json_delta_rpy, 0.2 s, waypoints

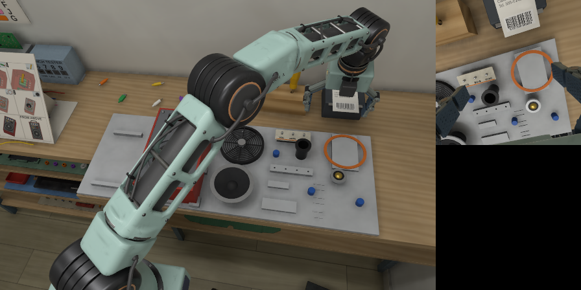R 570 -416 157, 10 0 -99, -4 -100 -1, 136. Base. Camera -47 -259 862, 55 17 -82, 17 -98 -9

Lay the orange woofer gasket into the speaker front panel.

{"arm": {"position": {"x": -23.4, "y": -31.4, "z": -39.0}, "rotation": {"roll": -0.1, "pitch": 3.6, "yaw": 0.0}}, "base": {"forward": 0.1, "left": 0.1, "turn_left": 0.0}}
